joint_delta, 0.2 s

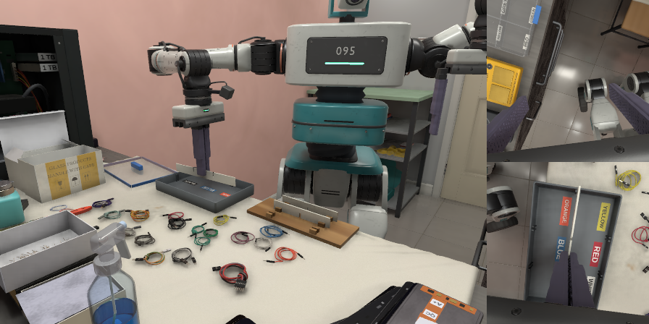R joints 83 76 -85 122 88 -87 -19, 372 -328 60, 2 4 -100, 90 -43 0, 2. L joints -20 123 35 132 120 -77 54, 315 265 182, 0 0 -100, 0 -100 0, 128. Torso joints 269. Camera 1098 -43 331, -92 -23 -31, -24 97 0

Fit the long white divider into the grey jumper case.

R499497499499499501502498
